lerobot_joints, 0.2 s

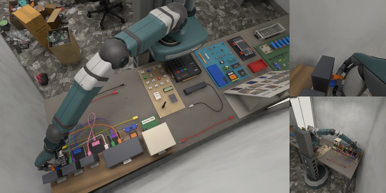R joints 66 74 49 14 46, 415 -725 939, 50 -4 -87, -20 -98 -7, 0, tips 13 38 105, 19 57 108, 7 46 62. Torso joints 740. Base. Camera 520 -355 1690, -33 18 -93, 40 92 3
{"j1.pos": 66.3, "j2.pos": 74.0, "j3.pos": 48.8, "j4.pos": 14.2, "j5.pos": 46.4, "grip.pos": 0, "thumb_x.pos": 13.0, "thumb_y.pos": 37.9, "thumb_z.pos": 104.6, "index_x.pos": 18.9, "index_y.pos": 57.0, "index_z.pos": 108.0, "middle_x.pos": 6.6, "middle_y.pos": 45.6, "middle_z.pos": 62.4, "t1.pos": 740.0, "forward.pos": 0.0, "left.pos": 0.0, "turn_left.pos": 0.0}

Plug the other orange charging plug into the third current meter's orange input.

{"j1.pos": 66.2, "j2.pos": 73.3, "j3.pos": 49.8, "j4.pos": 13.7, "j5.pos": 46.3, "grip.pos": 0, "thumb_x.pos": 20.4, "thumb_y.pos": 56.1, "thumb_z.pos": 92.2, "index_x.pos": 22.8, "index_y.pos": 36.6, "index_z.pos": 93.0, "middle_x.pos": 6.6, "middle_y.pos": 45.6, "middle_z.pos": 62.4, "t1.pos": 740.3, "forward.pos": 0.0, "left.pos": 0.0, "turn_left.pos": 0.0}
